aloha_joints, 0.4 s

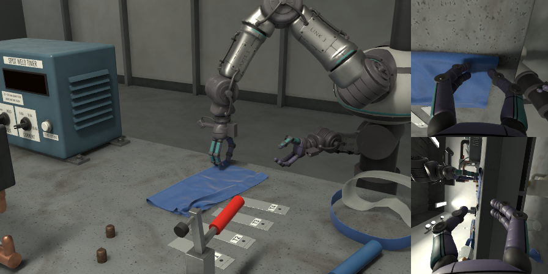R joints 5 7 114 110 3 16 -6, 206 170 866, 40 92 0, 16 -8 -98, 30, tips 0 -21 96, 8 20 97, -8 20 96. L joints 137 5 -29 112 33 -33 27, 290 313 880, -1 -2 -100, -15 -99 3, 22, tips 0 17 96, 8 -16 97, -8 -16 97. Torso joints 288. Camera -191 1132 1272, 51 -79 -33, -84 -54 -2
[2.393, 0.083, -0.513, 1.948, 0.574, -0.583, 0.480, 0.26, 0.000, 0.017, 0.096, 0.008, -0.016, 0.097, -0.008, -0.016, 0.097, 0.092, 0.124, 1.992, 1.928, 0.054, 0.285, -0.100, 0.36, 0.000, -0.021, 0.096, 0.008, 0.020, 0.097, -0.008, 0.020, 0.096, 0.288]

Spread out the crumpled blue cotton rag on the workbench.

[2.363, 0.110, -0.493, 1.940, 0.584, -0.552, 0.468, 0.25, 0.000, 0.015, 0.096, 0.008, -0.015, 0.097, -0.008, -0.017, 0.097, 0.093, 0.123, 1.992, 1.927, 0.055, 0.285, -0.099, 0.37, 0.000, -0.022, 0.096, 0.008, 0.020, 0.097, -0.008, 0.020, 0.096, 0.288]
